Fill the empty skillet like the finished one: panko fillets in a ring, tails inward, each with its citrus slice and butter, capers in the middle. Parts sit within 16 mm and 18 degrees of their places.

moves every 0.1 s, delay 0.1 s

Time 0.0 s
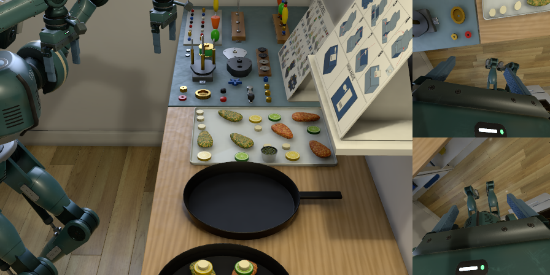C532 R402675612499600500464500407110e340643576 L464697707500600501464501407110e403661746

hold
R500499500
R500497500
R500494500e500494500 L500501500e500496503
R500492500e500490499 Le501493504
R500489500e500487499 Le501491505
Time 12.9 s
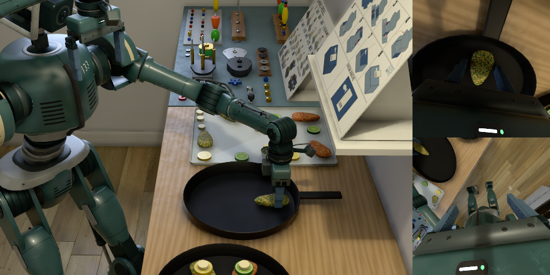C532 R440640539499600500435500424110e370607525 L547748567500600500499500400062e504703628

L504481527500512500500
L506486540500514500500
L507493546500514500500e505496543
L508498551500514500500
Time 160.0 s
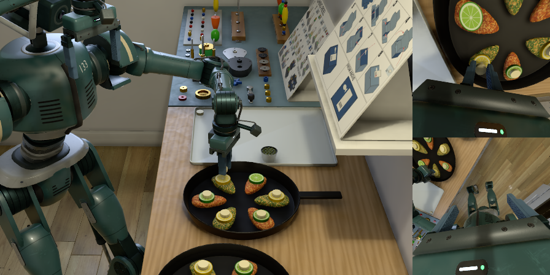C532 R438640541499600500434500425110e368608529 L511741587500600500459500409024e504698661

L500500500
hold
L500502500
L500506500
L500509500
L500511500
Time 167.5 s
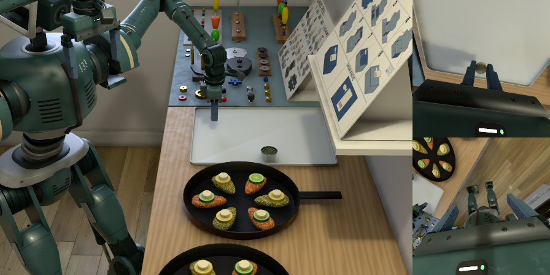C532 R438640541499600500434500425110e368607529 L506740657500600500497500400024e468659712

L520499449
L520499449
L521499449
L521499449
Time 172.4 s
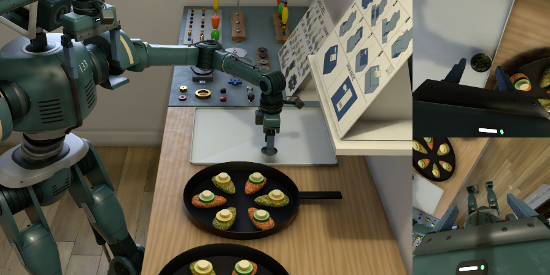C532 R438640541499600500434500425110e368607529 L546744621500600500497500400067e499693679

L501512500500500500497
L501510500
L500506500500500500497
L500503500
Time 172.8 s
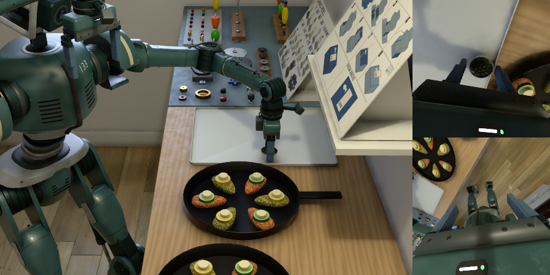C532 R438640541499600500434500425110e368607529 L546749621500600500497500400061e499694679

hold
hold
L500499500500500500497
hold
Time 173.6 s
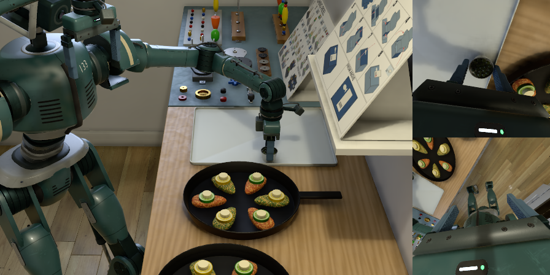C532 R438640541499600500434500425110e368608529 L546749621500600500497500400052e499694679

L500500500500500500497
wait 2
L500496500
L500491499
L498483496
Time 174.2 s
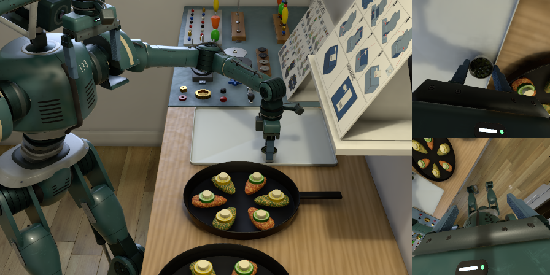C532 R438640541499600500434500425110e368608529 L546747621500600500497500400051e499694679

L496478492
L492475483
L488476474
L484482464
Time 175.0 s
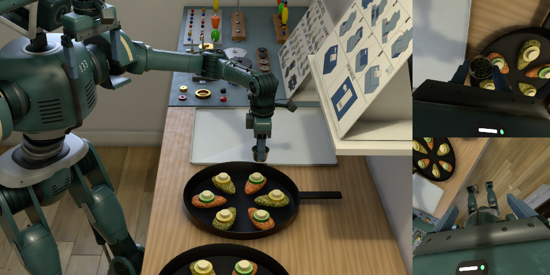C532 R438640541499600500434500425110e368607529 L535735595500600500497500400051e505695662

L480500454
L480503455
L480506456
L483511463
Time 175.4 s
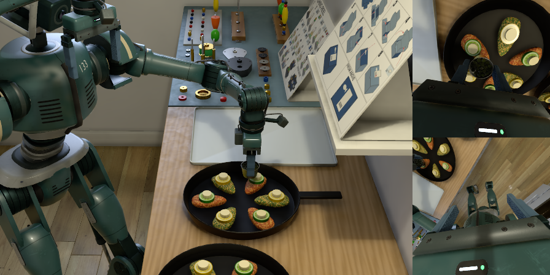C532 R438640541499600500434500425110e368607529 L526736576500600501497501400051e506698646

L487514471
L492512480
L495508488
hold
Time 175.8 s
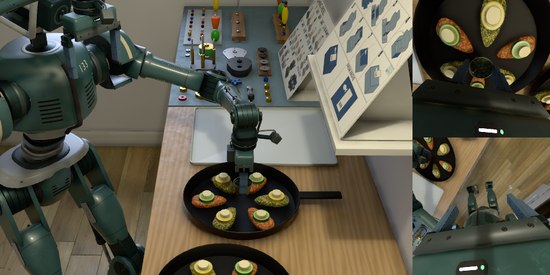C532 R438640541499600500434500425110e368607529 L522741567500600500497500400051e505700638

L499501499
hold
hold
L500506500
L500512500
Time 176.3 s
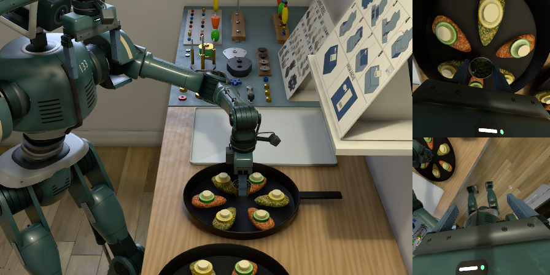C532 R438640541499600500434500425110e368607529 L522741567500600500497500400051e505700638

L500515500
L500514500
L500511500
L500507500500499500511
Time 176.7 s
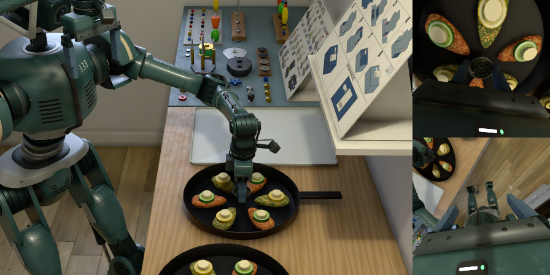C532 R438640541499600500434500425110e368607529 L522748567500600500497500400051e504703638

L500503500
hold
hold
L500499500
L500496500
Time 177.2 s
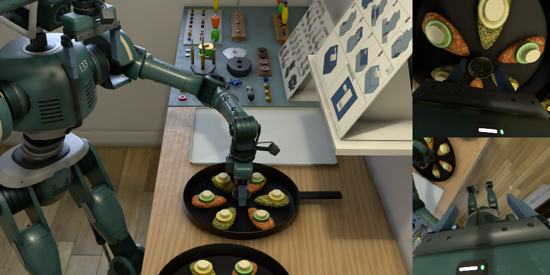C532 R438640541499600500434500425110e368607529 L522749567500600500498500400062e504703638

L500490501500501500504
L500483503
L499479507500500500509e504489507
L496478518
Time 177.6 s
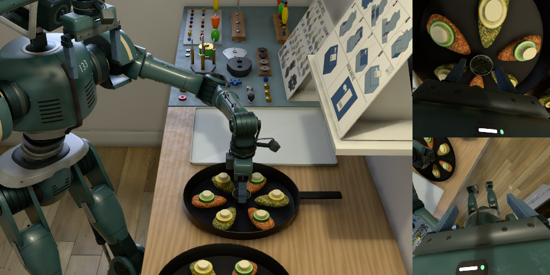C532 R438640541499600500434500425110e368607529 L522743567500600500497500400070e505701639

L493478530500500500507
L491477539e504485540
L490476544500500500506e502482546
L489475546e499482545
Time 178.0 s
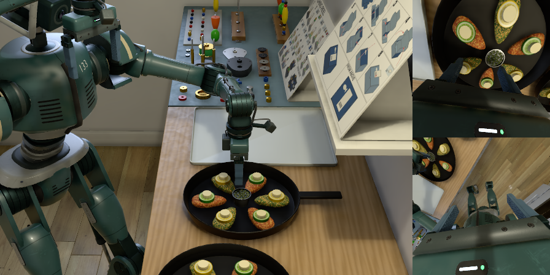C532 R438640541499600500434500425110e368607529 L520735578501600500497500400079e506697650

L488476546500500501505
L489475547
L489476547
L489476547
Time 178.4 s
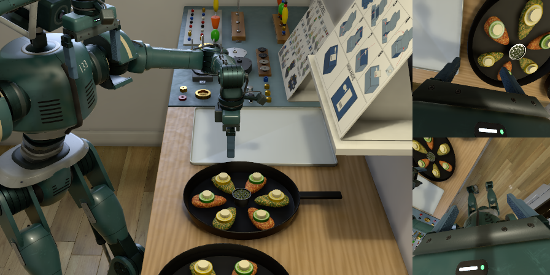C532 R438640541499600500434500425110e368608529 L514723600500600499497499400090e503689673

L489476546
L490479539
L493483531
L495489521
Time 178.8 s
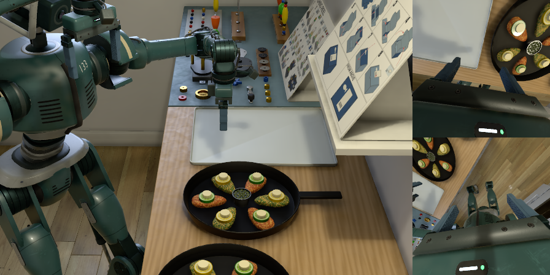C532 R438640541499600500434500425110e368608529 L510714617500600500497500400090e496682689

L497493513
hold
L500499502
hold
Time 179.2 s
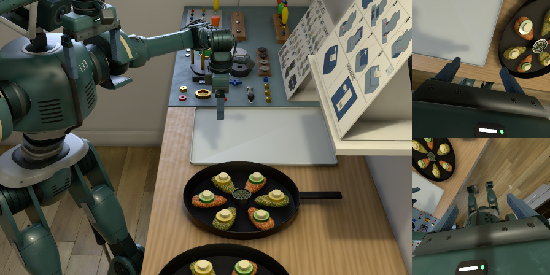C532 R438640541499600500434500425110e368608529 L509712622500600500497500400090e494681692

hold
hold
hold
hold
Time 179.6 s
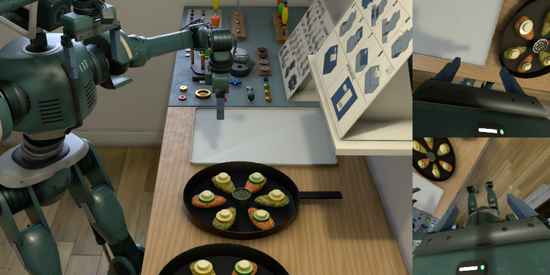C532 R438640541499600500434500425110e368608529 L509712622500600500497500400090e494681692

hold
hold
hold
hold
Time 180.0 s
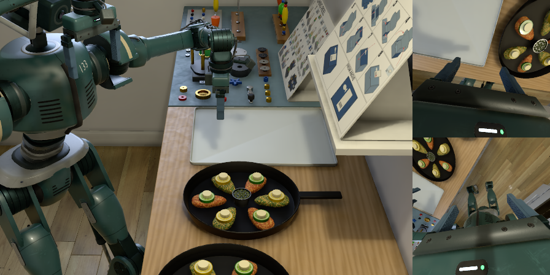C532 R438640541499600500434500425110e368608529 L509712622500600500497500400090e494681692

done
